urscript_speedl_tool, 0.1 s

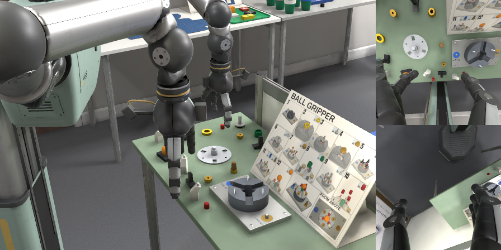R -42 502 793, 0 100 0, 5 0 100, 126, tips 0 -75 145, 23 74 147, 0 74 147, -23 74 147. L 71 679 1367, -1 100 -1, 30 0 -95, 88, tips 0 57 146, 23 -103 129, 0 -49 147, -23 -103 129. Base. Camera 897, -2 46 89, 100 4 0

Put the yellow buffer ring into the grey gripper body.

speedl(in_tool([0.000, 0.000, 0.000, 0.00, 0.00, 0.00]), a=5) # right
rq_move(0) # right
set_thumb([0.000, 0.000, 0.000]) # right
set_index([0.000, 0.000, 0.000]) # right
set_middle([0.000, 0.000, 0.000]) # right
set_ring([0.000, 0.000, 0.000]) # right
speedl(in_tool([0.084, -0.245, 0.131, 0.05, 0.03, -0.91]), a=5) # left
rq_move(112) # left
set_thumb([0.000, -0.027, -0.001]) # left
set_index([0.000, 0.000, 0.000]) # left
set_middle([0.000, 0.034, -0.043]) # left
set_ring([0.000, 0.000, 0.000]) # left
set_base([0.000, 0.000, 0.00])
